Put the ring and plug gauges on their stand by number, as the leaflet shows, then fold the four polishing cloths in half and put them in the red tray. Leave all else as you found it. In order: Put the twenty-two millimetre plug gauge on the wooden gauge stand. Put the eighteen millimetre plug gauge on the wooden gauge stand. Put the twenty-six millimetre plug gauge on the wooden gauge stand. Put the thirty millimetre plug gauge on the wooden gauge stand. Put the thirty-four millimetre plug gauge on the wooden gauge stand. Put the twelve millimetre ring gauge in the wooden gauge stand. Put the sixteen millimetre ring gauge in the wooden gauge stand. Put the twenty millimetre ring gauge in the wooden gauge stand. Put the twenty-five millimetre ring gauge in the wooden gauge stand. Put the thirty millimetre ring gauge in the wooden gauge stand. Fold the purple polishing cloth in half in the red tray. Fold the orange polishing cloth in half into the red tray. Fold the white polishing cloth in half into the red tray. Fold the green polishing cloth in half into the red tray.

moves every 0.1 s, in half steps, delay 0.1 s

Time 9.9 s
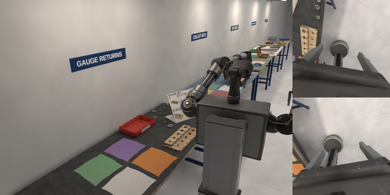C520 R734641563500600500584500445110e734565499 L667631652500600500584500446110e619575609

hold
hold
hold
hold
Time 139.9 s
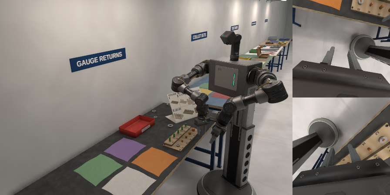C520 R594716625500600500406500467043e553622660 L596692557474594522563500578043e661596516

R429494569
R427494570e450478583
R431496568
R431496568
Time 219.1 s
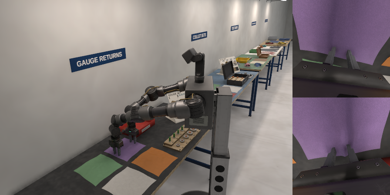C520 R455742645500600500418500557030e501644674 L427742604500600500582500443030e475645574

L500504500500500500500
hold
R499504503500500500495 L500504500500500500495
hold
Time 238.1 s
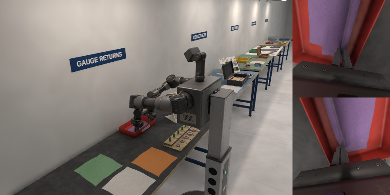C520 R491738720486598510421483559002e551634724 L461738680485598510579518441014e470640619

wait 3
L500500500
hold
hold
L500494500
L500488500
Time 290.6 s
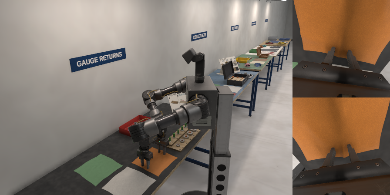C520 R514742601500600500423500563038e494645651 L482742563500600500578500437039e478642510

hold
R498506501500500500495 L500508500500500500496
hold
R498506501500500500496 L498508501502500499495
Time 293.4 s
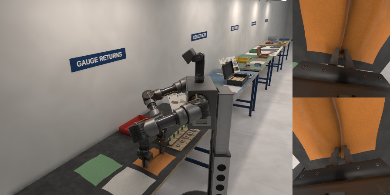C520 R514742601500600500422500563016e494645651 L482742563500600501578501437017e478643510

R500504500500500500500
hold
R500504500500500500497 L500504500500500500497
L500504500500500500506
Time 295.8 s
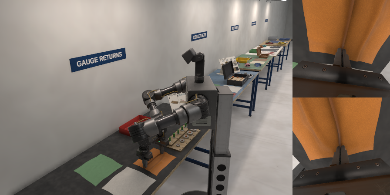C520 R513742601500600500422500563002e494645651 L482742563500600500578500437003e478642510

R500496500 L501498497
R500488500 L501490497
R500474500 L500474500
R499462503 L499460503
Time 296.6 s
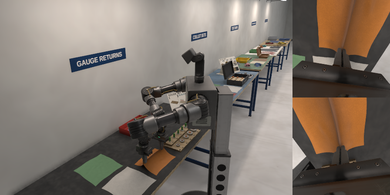C520 R513731602500600500423500563002e492636652 L482731563500600501578500437003e477635509

R497416504e496460502 L497416504e496416504
R496418504e500408500 L497418504e500414504
R488424508502498499500e504392500 L490422507500498500500e502428499
R480432514503496501500 L484432508501496502500e504446500
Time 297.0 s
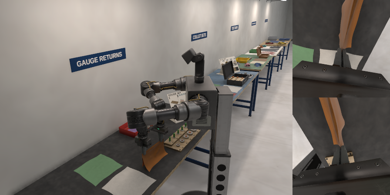C520 R512714602500600500423500563002e491621653 L481714564500600501578500437003e477619509

R467448519504494503500 L475448512502494504500e504460503
R453458528504492504500 L463460520504492504500
R440474536505490506500 L455474527504490504500
R432484543505488506500e499490543 L448482530504488509500
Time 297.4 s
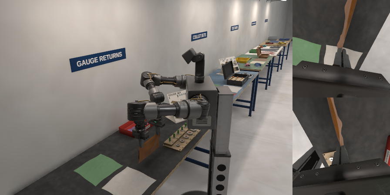C520 R506702606498600502420497560002e492607657 L476702566498600502580503440003e478610509

R426490544504488509500 L445488529504486509500
R426492544504488509500 L444490530507486510500
R424490544505486511500 L444492532507486510500
R426490544507486510500 L446492531505486511500
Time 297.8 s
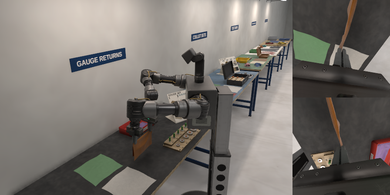C520 R491699615492600505415491553002e492605666 L464699573492600505585510448003e477608512

R426490544505486511500 L444490532504486509500
R424490544505486511500 L445490534504486509500
R424490544504486509500e505486524 L445492534505486511500
R426492544504486509500 L445492534504486512500
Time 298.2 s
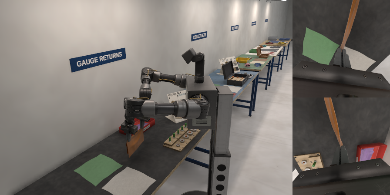C520 R475697624485598508411483543002e493603672 L453697579485599508589517458003e475609518

R426490539504486512500 L446490531504486512500e495494536
R425490542504486512500 L447488533504486512500
R425490542503488510500 L445488534504488512500
R423490543503488510500 L445490534503488510500
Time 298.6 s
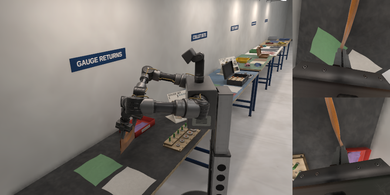C520 R459695633477597509409476533002e494601677 L441695586477597509591525467003e474608525

R422490541504486512500 L445492534503486510500
R422490541504486512500e504494513 L445490534504486512500
R424490540502486513500 L446490536504486512500
R426490539502486513500 L448490535504486512500
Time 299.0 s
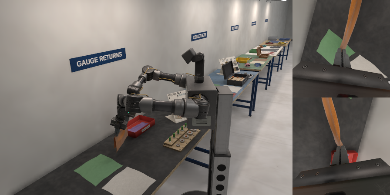C520 R442693642470595508408469524002e495601681 L430693593469595508592532477003e474609535

R430492539503488510500 L450490534503486510500
R433492536503488510500 L452492533501488511500
R441492529500490509500 L460494527500490509500
R452494524499492507500 L469494522502492508500
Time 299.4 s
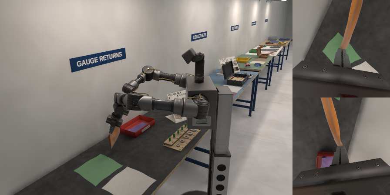C520 R427691650462592507409462515002e495602683 L419691600462592506591538486003e474611545

R468496516501494506500 L477494516501494506500
R479496508502496504500 L485496510
R491498504501498502500 L493496504501498502500
hold
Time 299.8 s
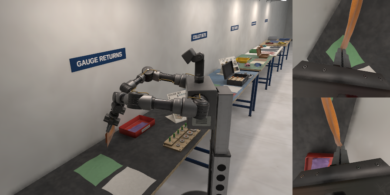C520 R419690654458591505410458510002e495604684 L414690604458591505590542490003e475612552

R500500500
hold
hold
hold
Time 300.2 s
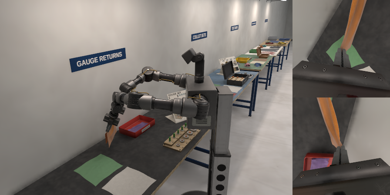C520 R419690654458591505410458510002e495604684 L413690604458591505590542491003e475612552

hold
B500500495
B500500483
L501500502 B500500467
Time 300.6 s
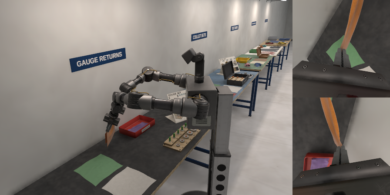C520 R419690655458591505410458510002e495604684 L413690605458591505590542490003e474612552

R503500505 L502500508 B500500452
R503500510 B500500441
B500500432
R504498503 L502498504 B500500427
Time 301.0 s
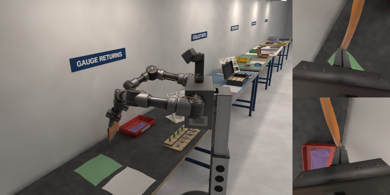C520 R430690681460591512412458524002e512604700 L416690632459591511588542477003e468612574

B500500425
R502498499 B500500427
B500500430
B500500436
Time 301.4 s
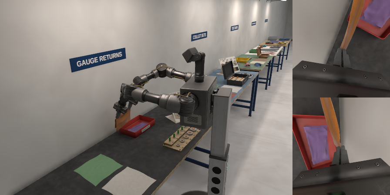C520 R452690714463591520420458542002e536604716 L428690670463591520581542459003e466612602

L501500497 B500500447
B500500460
R497498495 L497500495 B500500475
B500500489
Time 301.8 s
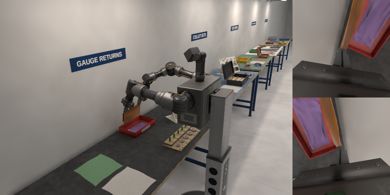C520 R470690734466591525427458553002e551604722 L441690694466591525574542447003e468612618

R495500494 L495500494
R496500496
hold
hold
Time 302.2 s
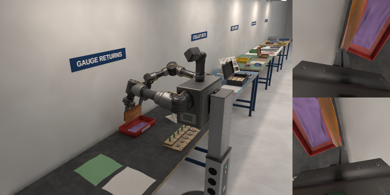C520 R471690734466591525427458554002e551604722 L441690694466591525573542447003e467612618

L503498501
hold
hold
hold
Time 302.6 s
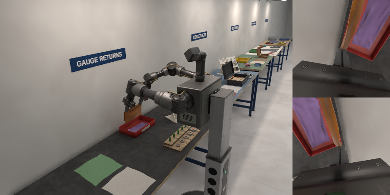C520 R471690734466591525427458554002e551604722 L441690694466591525573542447003e467612618

hold
hold
hold
hold
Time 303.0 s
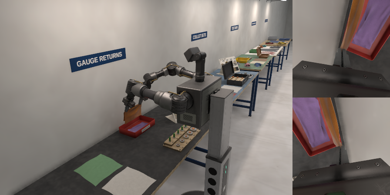C520 R471690734466591525427458554002e551604722 L441690694466591525573542447003e467612618

hold
hold
hold
hold
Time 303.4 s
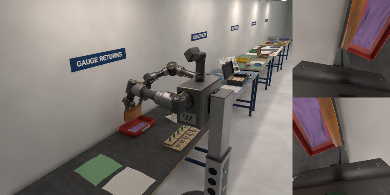C520 R471690734466591525427458554002e551604722 L441690694466591525573542447003e467612618

R500502500 L501502502
R498506501 L499506503498502501500
R495512503 L497512504
R493518504 L494516505
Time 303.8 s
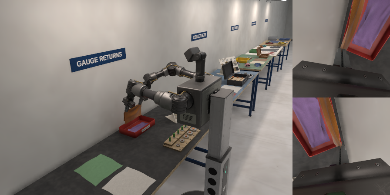C520 R470691734466591525427458554002e551605722 L441691695466591525573542446003e468612618

R491522504 L492524506
R488526508 L490528507
R487532509 L488532508
R487536509 L487534509
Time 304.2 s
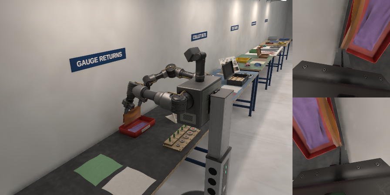C520 R468696736467591525427458554002e549608721 L439696696466591525573542446003e469616620

R487538509 L487538509
R487538509 L488538508
R492538506 L492538506
R498538501 L496538502
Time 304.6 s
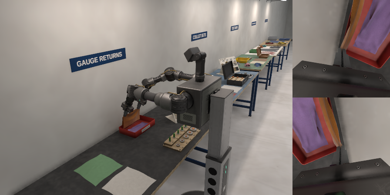C520 R465704738467591525427458554002e546616718 L436704698466591525573542446003e471622623

R504536496 L505538497
R512536492 L512534492
R518532487498500501500 L518532487
R521530483 L521530483499500498500
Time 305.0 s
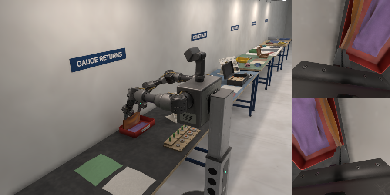C520 R467712737466591525427458554002e545621718 L437712697466591525573542446003e471627623

R522530482499500498500e510520515 L522530482
R523530484499500498500 L524530481499500498500e490510489
R523528484499500498500 L525530483499500498500
R525526483499500498500 L522526482499500498500
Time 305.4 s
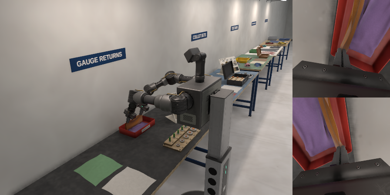C520 R471718733467591525427459554002e548625721 L442718693467591525573541446003e469630621

R526532480 L524532481
R522528482497500499500 L522528482499500498500
R522530482 L524530481498500496500
R523530484499500498500 L522528482
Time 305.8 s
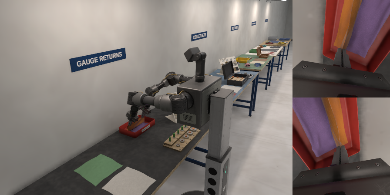C520 R476724730468592523426460555002e550627723 L447724690468592524574540445003e468633619

R525530483499500498500 L523530484
R523528484499500498500 L525530483497500499500
R522528482 L522528482
R522526485499500498500 L522526485499500498500
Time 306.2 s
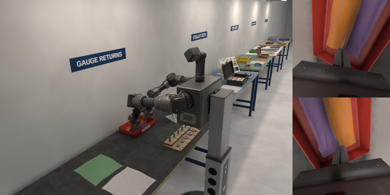C520 R481731726469592523426461555002e551631725 L452731686469592523574538445003e467637617

R520522486 L518524487
R514518488 L514518488
R512514492499500498500 L509512491
R507508496 L506508495
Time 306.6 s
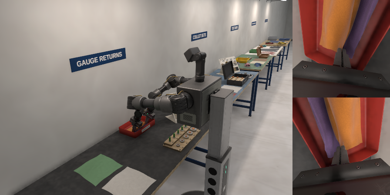C520 R485735723469593522425462555002e552634726 L455735684469593523575538445003e466640616

R504504498 L505504497
hold
hold
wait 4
R504502498 L504502498
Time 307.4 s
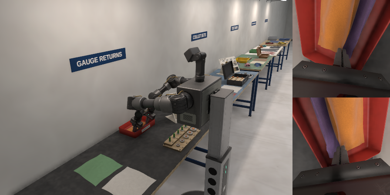C520 R485736723470593522425463555002e552635726 L456736683470593523575538445003e466641615

R506504495 L506506495
R508506494 L508508494
R508506494500500500516 L506506495500500500516
L504504496
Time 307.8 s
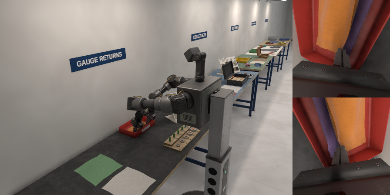C520 R487737722470593522425463555002e553635726 L457737682470593523575538445003e466641615

hold
hold
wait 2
L500498500
R501494497 L502492499499500498500
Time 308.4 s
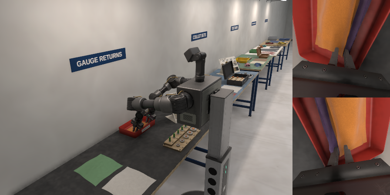C520 R487737722470593522425463555018e553635726 L458738682470593523575538445019e466642615

R503486496499500498500 L504484498
R506472495496500497500 L506472495496500497500e496474502
R510462493496500496500 L509462491496500496500e494466501
R513450491495500494500 L513450491495500494500
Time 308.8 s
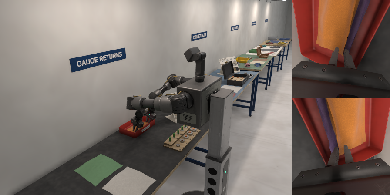C520 R488734721471593521425464555018e553633727 L458734681471593521575536445019e465639615

R514442488494500492500 L516442488494500492500
R517440485493496490500e503448505 L524440481493496490500e494478496
R519442479494490487528 L532444471492490488528e493462495
R522456476494484487500 L542458459492484488500e494462496
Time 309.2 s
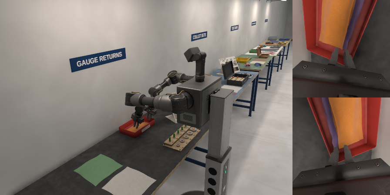C520 R490723719476595517423470556018e555624729 L462723679476595517577530444019e463632613

R522470471492480488500 L551468455493480490500e495460498
R524480472492476488500 L558478451492476488500e497462499
R522480471495474489500e504486503 L560480450494474487500e500456500
R519482471495474489500e495476494 L560482450494474487500e503460501
